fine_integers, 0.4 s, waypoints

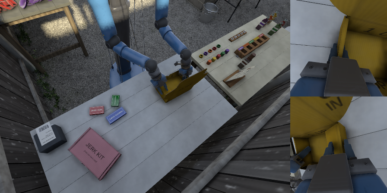R 571 -50 75, 52 23 -82, -6 -95 -31, 36. L 585 177 23, 49 -3 -87, -6 -100 0, 13. Base. Camera 827 -465 893, -32 31 -90, 57 82 8
57051,-4995,7478,-27459,2013,-7627,3581,58501,17727,2294,30259,-920,7895,1337,0,0,0

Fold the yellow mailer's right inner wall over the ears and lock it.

57324,-4378,3760,-30031,1164,-8112,3486,58580,17704,1065,30133,-886,8090,859,0,0,0
